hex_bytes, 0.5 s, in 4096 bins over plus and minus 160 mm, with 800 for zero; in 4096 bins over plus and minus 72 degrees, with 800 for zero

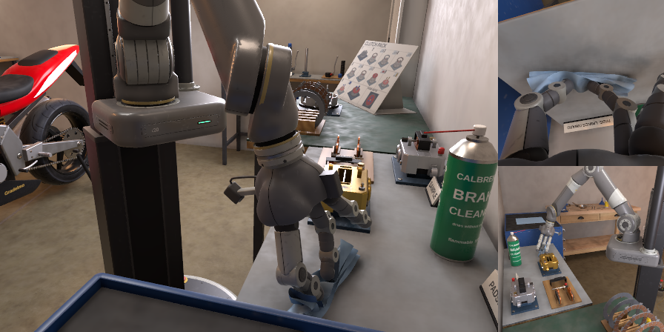R 101 329 439, 33 94 -7, 51 -11 85, 24, tips 0 -26 176, 30 125 157, 0 21 179, -30 125 157. Base. Camera 357, 0 36 93, 100 -1 0

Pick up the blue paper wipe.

7FA80480A800800800FFF8008C37AF8007B283D8006C176B8007B3844800800800
